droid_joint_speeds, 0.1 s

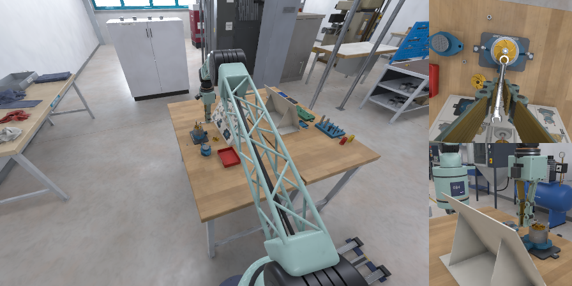R joints 7 67 50 0 63 83, 1079 -129 149, 0 0 -100, 100 0 0, 12. Torso joints 281. Camera 59 182 858, 70 -25 -66, -34 -94 0

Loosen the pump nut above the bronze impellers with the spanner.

[-0.06, 0.00, 0.03, 0.00, -0.03, 0.06, 1.00, 0.000]
